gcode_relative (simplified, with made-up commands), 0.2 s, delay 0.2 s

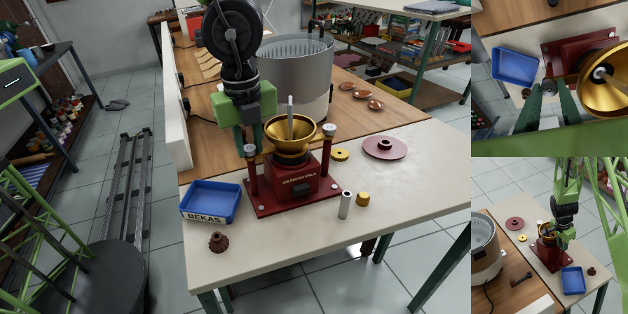R 775 -69 141, 0 0 -100, 96 29 0, 28. Base. Camera 788 -480 461, -8 78 -62, 99 0 -13

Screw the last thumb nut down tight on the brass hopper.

G91 G1 X-0.4 Y-0.2 Z-0.1 A0.0 B0.0 C-17.8 S16.4
